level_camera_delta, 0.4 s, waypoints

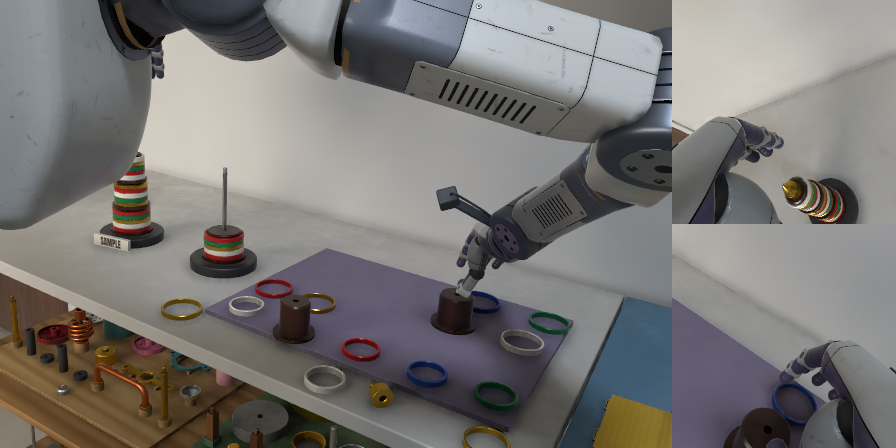R 223 377 896, -24 92 33, 27 -26 93, 71, tips 16 17 107, 21 91 126, 4 115 121, -13 107 116, -28 90 101. L -327 131 1126, 0 100 0, -14 0 -99, 96, tips 15 12 123, 21 -106 124, 4 -106 125, -13 -107 122, -28 -104 102. Base. Camera 468, 2 32 95, 100 -7 0

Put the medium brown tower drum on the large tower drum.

R500506500500500500503t499500500i500500500m500506500r499507500l499505500 L499500501 B500500500
